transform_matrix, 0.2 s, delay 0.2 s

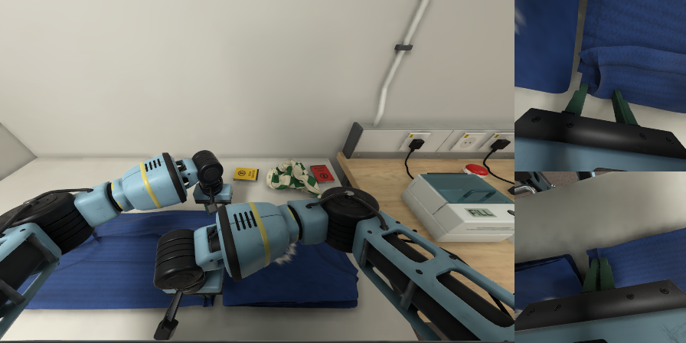R 283 128 875, 0 -1 -100, -2 100 -1, 4. L 523 139 870, 0 1 -100, 0 100 1, 45. Base. Head 0 42. Camera 166 0 1380, 74 0 -67, 0 -100 0
right matrix: -1.000 -0.016 0.004 0.283 -0.016 1.000 -0.009 0.128 -0.004 -0.009 -1.000 0.875; gripper: 0.004
left matrix: -1.000 0.003 0.003 0.523 0.003 1.000 0.010 0.139 -0.003 0.010 -1.000 0.870; gripper: 0.045
base: 0.000 0.000 0.000
head: 0.001 0.732

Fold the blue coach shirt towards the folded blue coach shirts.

right matrix: -1.000 -0.015 0.004 0.283 -0.015 1.000 -0.011 0.128 -0.004 -0.011 -1.000 0.874; gripper: 0.002
left matrix: -1.000 0.003 0.003 0.523 0.003 1.000 0.010 0.139 -0.003 0.010 -1.000 0.865
head: -0.001 0.732
